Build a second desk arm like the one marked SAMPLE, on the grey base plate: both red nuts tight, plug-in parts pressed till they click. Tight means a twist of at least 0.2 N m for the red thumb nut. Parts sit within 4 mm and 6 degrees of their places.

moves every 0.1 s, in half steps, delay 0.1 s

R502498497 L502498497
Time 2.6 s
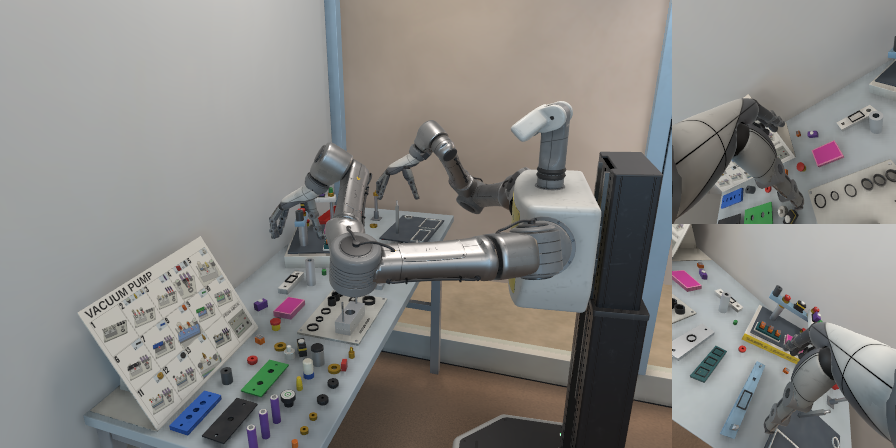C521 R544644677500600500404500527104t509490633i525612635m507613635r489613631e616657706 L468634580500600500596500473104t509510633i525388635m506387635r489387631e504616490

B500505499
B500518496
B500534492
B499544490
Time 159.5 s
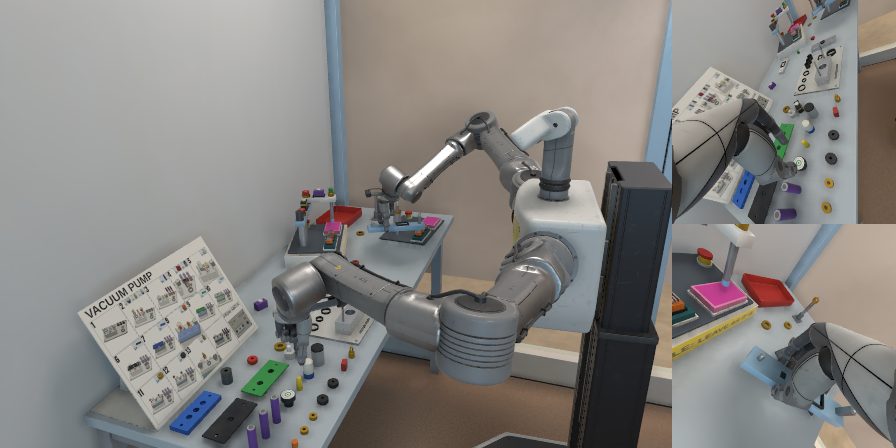C521 R534674694502600500485501599028t515528634i525572635m507573635r489545561e617594688 L472663486500600500531500405018t515473634i517425635m507453580r489456571e543603403

R528420568501444498500t503536486r500501499
R529426567499444497500t503536486
R529434564501446498500t503536486
R528454565501446498500t503536486
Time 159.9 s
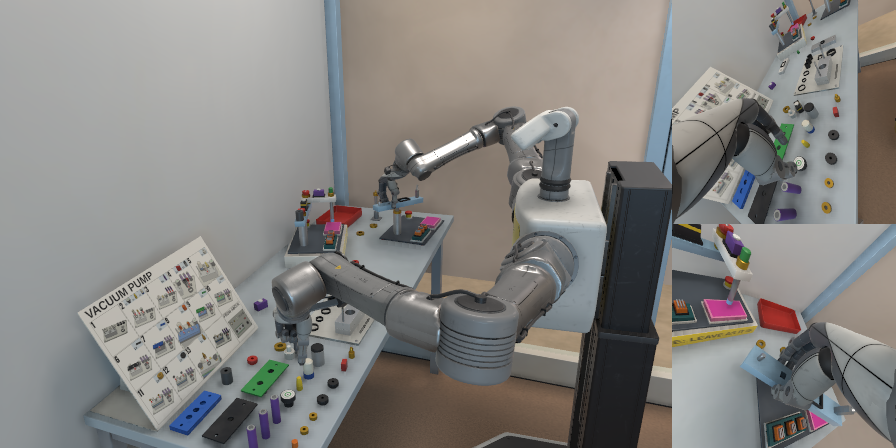C521 R540659708504600501447502585028t515528634i525572635m508573635r489546560e639591687 L472663486500600500531500405018t515473634i517425635m507453580r489456571e543603403

R529474567502444497500t503536486m498482492
R528492565503446499500t503536486
R526504557503452499500t503535486
R521512544503464499500t503535486
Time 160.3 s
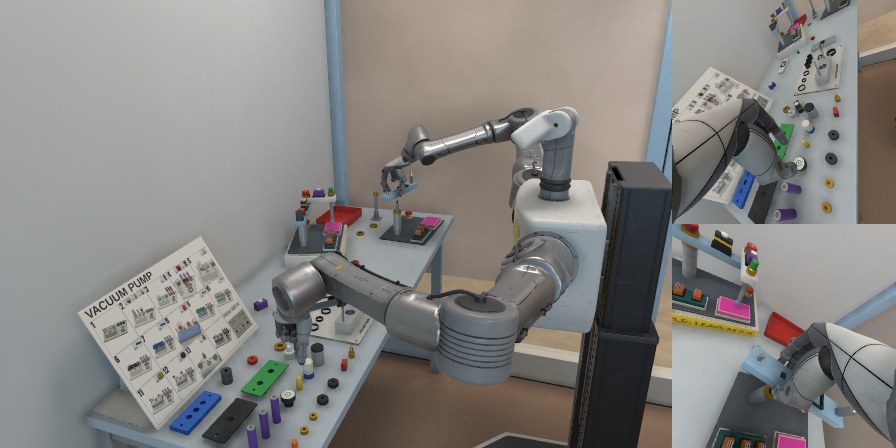C521 R545655722504600504418502558028t515528634i525572635m506573635r489546560e650592685 L472663486500600500531500405018t515473634i517425635m507453580r489456571e543603403

R514514529503476499500t503536486
R508514513t503536486
R503514502500496500500t503535486
R502508497t503535486
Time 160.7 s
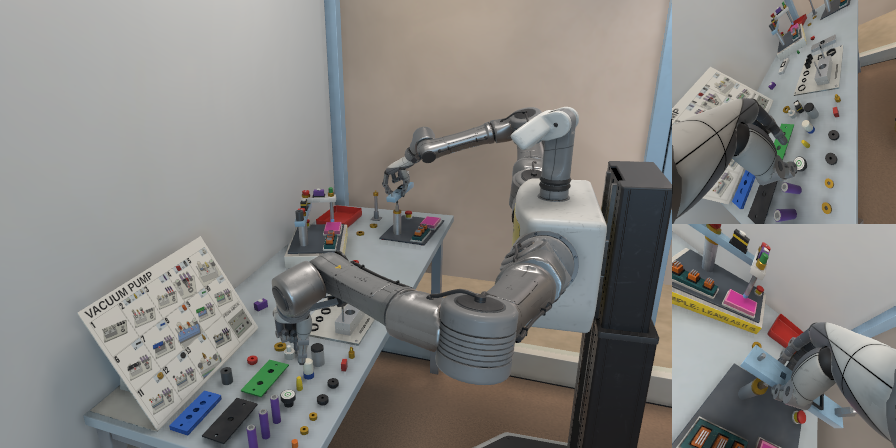C521 R548658727504600505411501545028t515528634i525572635m506573635r489546560e651592685 L472663486500600500531500405018t515473634i517425635m507453580r489456571e543603403

R502502497t503535486
Rt503535486i498482494
Rt503535486
Rt502535486
Rt502535486
Rt502535486
R501500496503500502500t502535486
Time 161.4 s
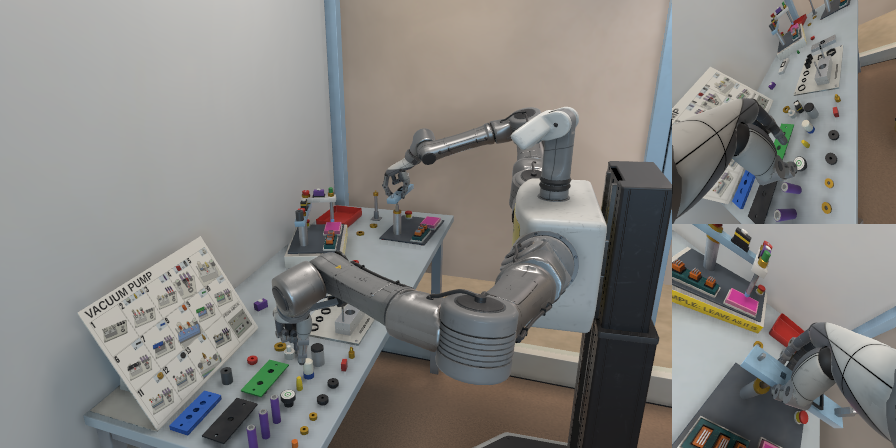C521 R548660727504600505411502545028t515529634i525572635m506573635r489546560e651592685 L472663486500600500531500405018t515473634i517425635m507453580r489456571e543603403

R503504492t502535486
R505508493t502535486
R502510497502500501500t502535486
R501512498t502535486
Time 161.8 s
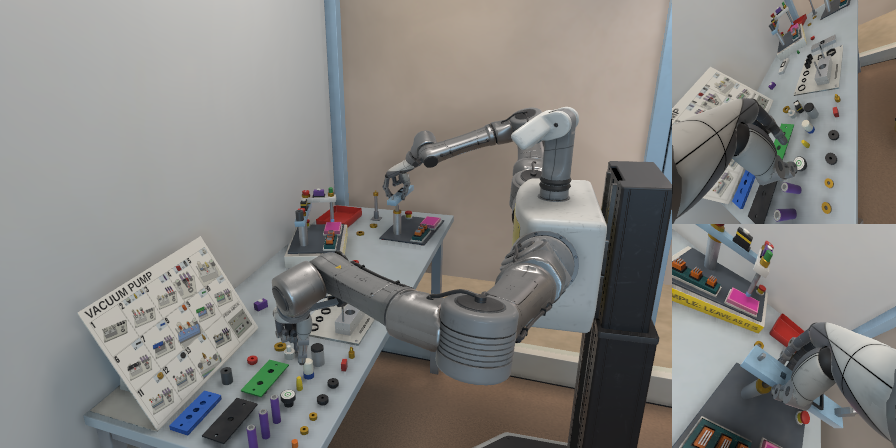C521 R548661726503600506411500545028t515529634i525572635m506573635r489546560e652592685 L472663486500600500531500405018t515473634i517425635m507453580r489456571e543603403

R501512498t502535486
R501506498t502535486
Rt502535486
Rt501535486
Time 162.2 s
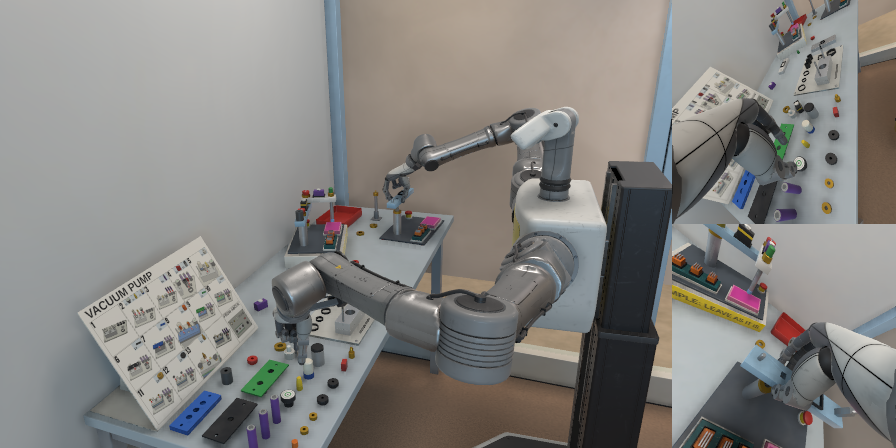C521 R548664726503600507410500545028t515529634i525572635m506573635r489546560e652593685 L472663486500600500531500405018t515473634i517425635m507453580r489456571e543603403

Rt501535486
Rt501535486
R501502498t501535486
R501508498t501535486
R501512498t501535486
R503512499t501535486
